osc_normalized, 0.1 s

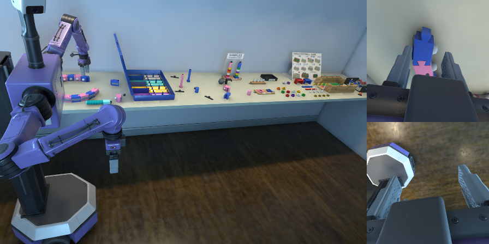R 349 -481 251, 0 0 -100, 0 -100 0, 94. L 219 717 78, 0 0 -100, -50 -87 -1, 49. Base. Camera 312 -1191 937, 32 76 -56, 94 -30 14

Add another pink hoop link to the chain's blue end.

[0.004, -0.001, -0.003, 0.000, 0.000, 0.000, -1.00, 0.173, -0.306, 0.035, -0.003, 0.002, -0.117, -0.05, 0.000, 0.000, 0.000]
